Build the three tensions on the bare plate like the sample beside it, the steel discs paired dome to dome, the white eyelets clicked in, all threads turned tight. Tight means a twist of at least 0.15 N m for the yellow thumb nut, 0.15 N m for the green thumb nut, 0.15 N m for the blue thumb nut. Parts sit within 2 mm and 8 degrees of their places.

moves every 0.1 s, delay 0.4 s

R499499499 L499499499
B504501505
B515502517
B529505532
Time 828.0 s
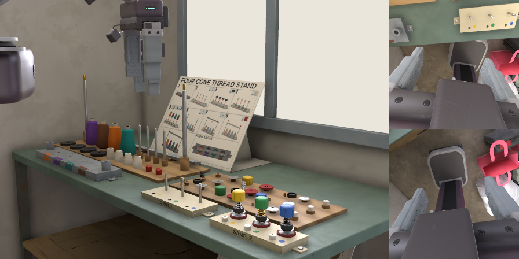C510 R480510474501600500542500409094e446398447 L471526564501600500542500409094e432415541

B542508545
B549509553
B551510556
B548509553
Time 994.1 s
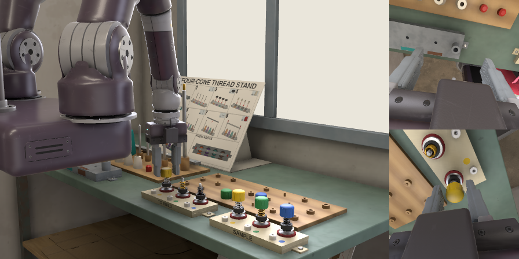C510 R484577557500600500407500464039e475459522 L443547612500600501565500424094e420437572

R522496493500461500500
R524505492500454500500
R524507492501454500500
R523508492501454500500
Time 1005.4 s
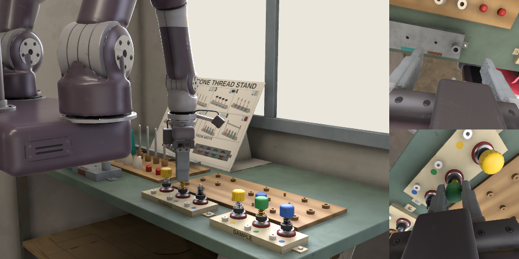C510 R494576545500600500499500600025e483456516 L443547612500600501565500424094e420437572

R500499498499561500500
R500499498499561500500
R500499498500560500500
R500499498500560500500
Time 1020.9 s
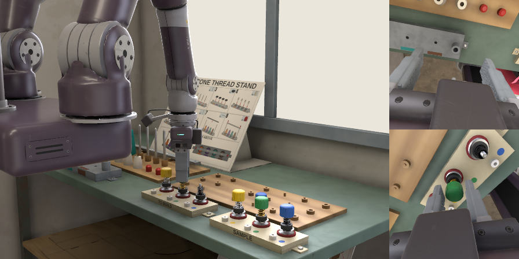C510 R495577545500600500505500400036e483456517 L443547612500600501565500424094e420437572

R500499499500440500500
R500499499500439501500
R499499499500440501500
R500499498501440500500
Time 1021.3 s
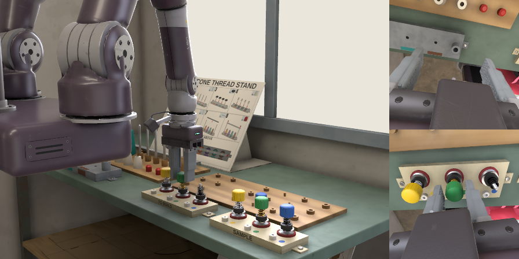C510 R494577545500600500575500433036e483456517 L443547612500600501565500424094e420437572

R500499498501440500500
R500499499501440500500
R500500499500439500500
R500500499500440500500
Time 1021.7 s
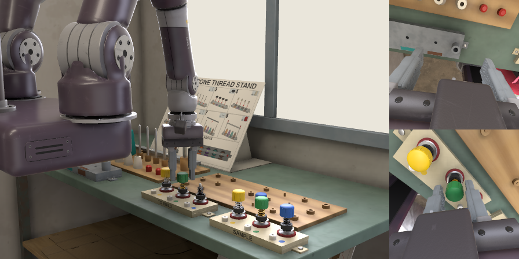C510 R494577545500600500596500528036e483456517 L443547612500600501565500424094e420437572

R499499499501440500500
R500499499501439500500
R500499498500443500464
R500499498500465500500
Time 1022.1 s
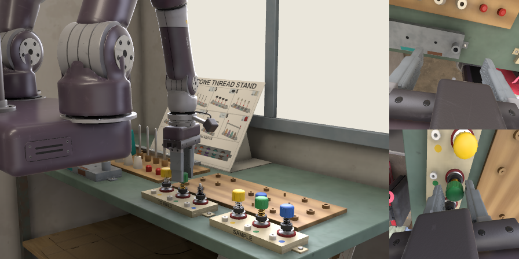C510 R494577544500600500538500592036e483456517 L443547612500600501565500424094e420437572

R500499498500492500500
R500499498500522500500
R500500498500544500500
R500500498500554500500
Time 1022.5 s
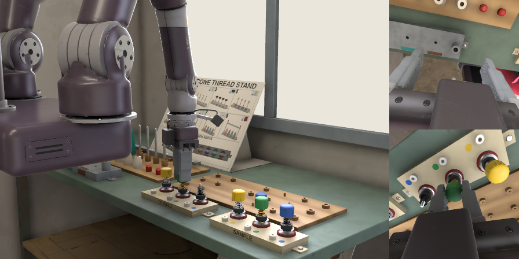C510 R494577545500600500457500590026e482456517 L443547612500600501565500424094e420437572

R500500498500556500500
R500500498500556500500
R500500498500555500500
R500500498499555500500
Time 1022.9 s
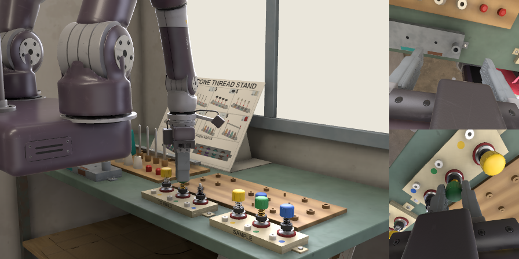C510 R494577545500600500495500600025e483456517 L443547612500600501565500424094e420437572

R500500498499555500500
R500500498499555500500
R500500498499555500500
R500500498499556500500
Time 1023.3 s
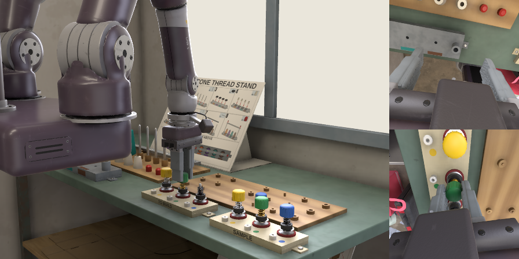C510 R494577545500600500563500578025e483456517 L443547613500600501565500424094e420437572

R500500498500555500500
R500500498500555500500
R500500498500555500500
R500500498499555500500
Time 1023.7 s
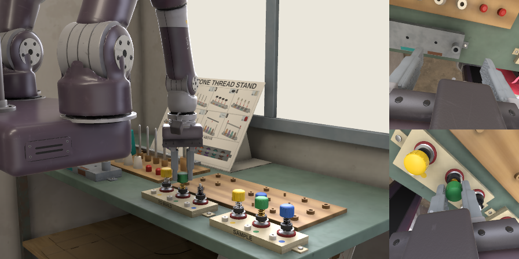C510 R494577545500600500600500496025e483456517 L443547612500600501565500424094e420437572

R500500498499556500500
R500500498499556499500
R500500498499555499500
R500500498499555500500
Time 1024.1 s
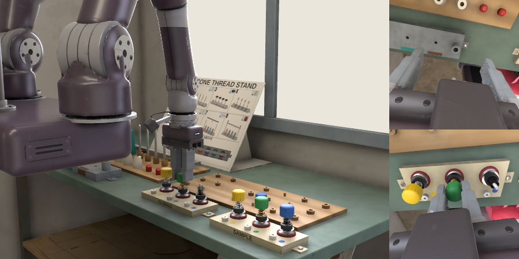C510 R494577545500600501565501424025e483456517 L443547612500600501565500424094e420437572

R500500498499555500500
R500500498499556500500
R500500498499555500500
R500500498499548500500
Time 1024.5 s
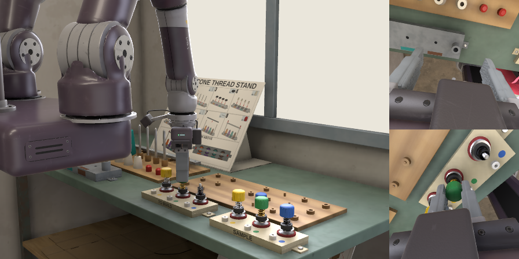C510 R495577545500600500499500400025e483456517 L443547612500600501565500424094e420437572

R500500498499540500500
R500500498500532500500
R500500498500524500500
R500500499500514500500
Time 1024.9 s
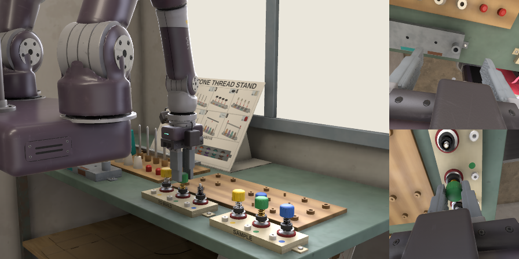C510 R495577545500600501420500440025e483456517 L443547612500600501565500424094e420437572

hold
hold
R500500499500524500500
R500500499500543500500
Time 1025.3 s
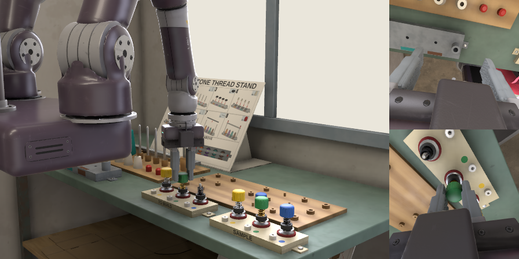C510 R495577544500600500403500474026e483456517 L443547612500600501565500424094e420437572

R500500499500533500500
hold
R500500499500503500500
hold
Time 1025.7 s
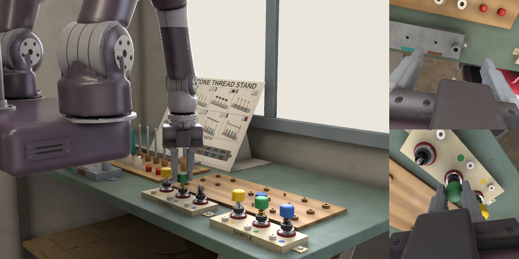C510 R494577544500600500400500500026e483456517 L443547612500600501565500424094e420437572

hold
R500500499500501500513
hold
hold
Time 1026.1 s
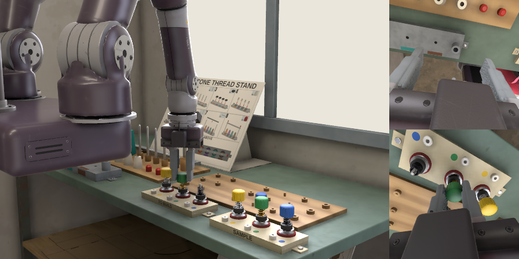C510 R494577544500600500402500519026e483456517 L443547612500600501565500424094e420437572

hold
R500498499
R500492499
R500485499500499500500
R505475498500497500500
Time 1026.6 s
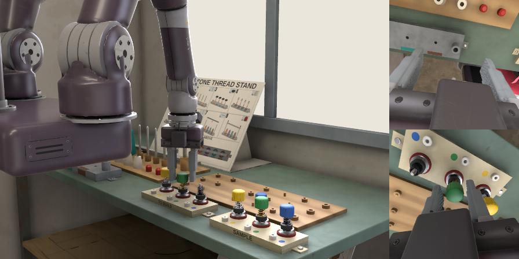C510 R495577544500600500402500520039e483457517 L443547612500600501565500424094e420437572

R512470497500492500503
R523481496500477500500
R533497494500462500500
R538507493500455500500
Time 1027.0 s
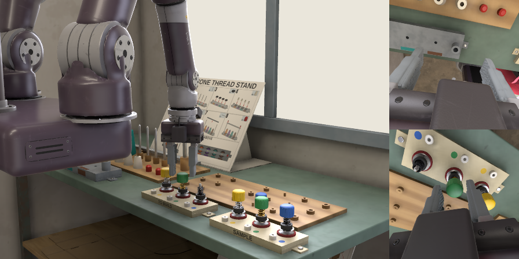C510 R495573544500600500402500519039e482454516 L443547612500600501565500424094e420437572

R538510493501453500500
R536510493501453500500
R536510493501454499500
R536510494501454499500
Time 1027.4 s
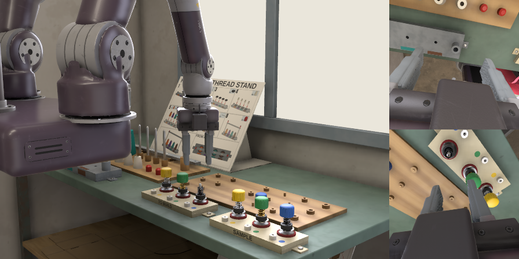C510 R506567543500600500402500479042e486450511 L443547612500600501565500424094e420437572

R537511494500453499500
R537511494500454499500
R535511494501454500500
R529511495501454500500
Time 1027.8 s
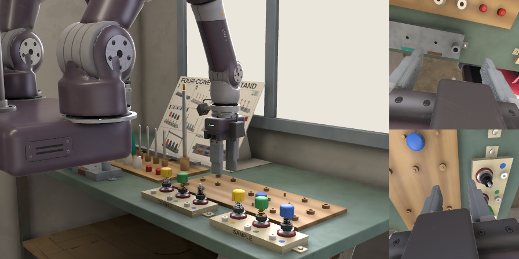C510 R522572540500600500438500422042e497455510 L443547612500600501565500424094e420437572

R522512496501453499500
R512510497501453499500
R505507499500457499500
R501504499500473499500
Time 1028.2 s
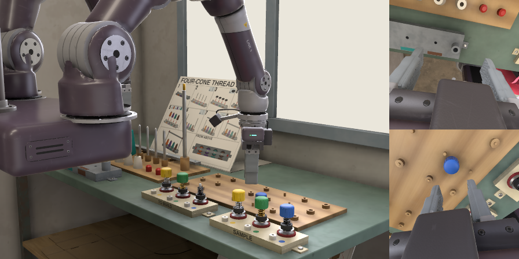C510 R537577538499600500502500400042e506462509 L443547612500600501565500424094e420437572

hold
hold
R499499500500500500500
hold
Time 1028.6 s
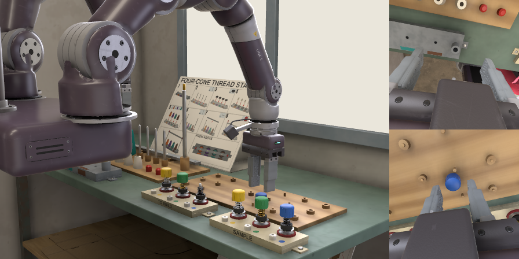C510 R542581537500600500562500421042e511468509 L443547612500600501565500424094e420437572

hold
R500502500
R499506501
R499510500
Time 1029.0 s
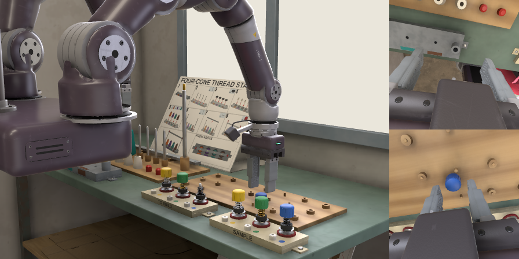C510 R542581537500600500565500424042e511468509 L443547612500600501565500424094e420437572

R499513499
R500511499
R500507499500500500460
R500503499500500500460
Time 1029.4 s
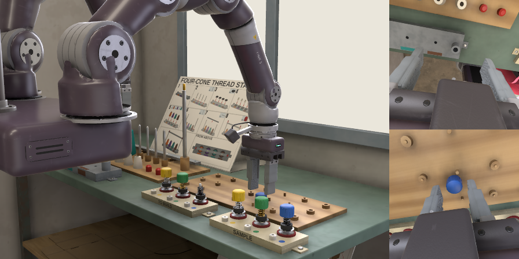C510 R542583538500600500565500424042e511469509 L443547612500600501565500424094e420437572

R499500499501500500466
R499500499
R499499499
R499494499
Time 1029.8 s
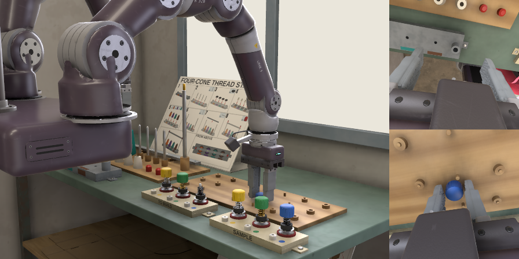C510 R542587537500600500565500424026e512473510 L443547612500600501565500424094e420437572

R497488499500499499500
R488481497500495500500
R475477495499490500500
R463478494499484500500
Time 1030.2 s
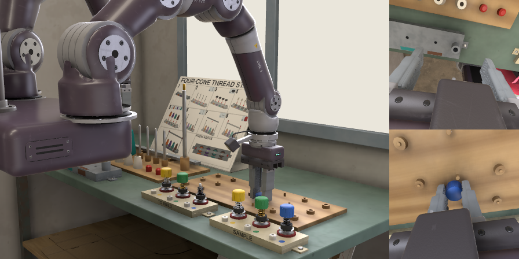C510 R542587537500600501565501424026e512473510 L443547612500600501565500424094e420437572

R455482493500479500500
R452484491500477501500
R452485491500476501500
R455487492500476501500
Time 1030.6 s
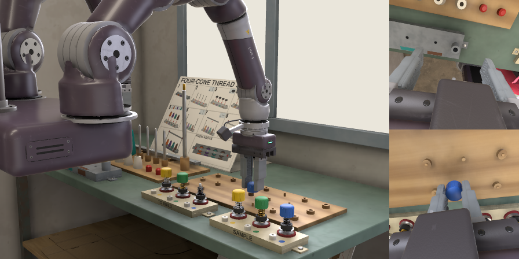C510 R535579536501600500572500431026e508465509 L443547612500600501565500424094e420437572

R461491493500476501500
R473499494499476501500
R486505497500478501500
R495505499500487501500
